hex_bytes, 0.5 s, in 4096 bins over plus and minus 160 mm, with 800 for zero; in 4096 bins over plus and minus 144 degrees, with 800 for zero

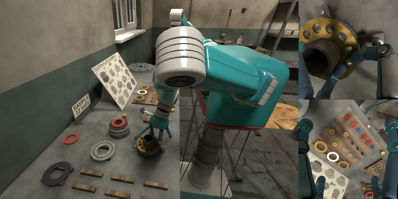R 163 214 992, 0 100 0, -12 0 -99, 126, tips 0 -72 123, 71 0 123, 0 71 123, -71 0 123. L 22 480 471, -25 96 -10, -35 0 94, 13, tips 0 14 110, 86 0 116, 0 -13 110, -90 0 114. Camera 1366, 0 51 86, 100 -1 0

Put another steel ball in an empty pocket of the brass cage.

8008008008008008000008008008008008008008008008008008008007399C06E88007CC80ADD380081780E8788007AD8007F28047B48007B1
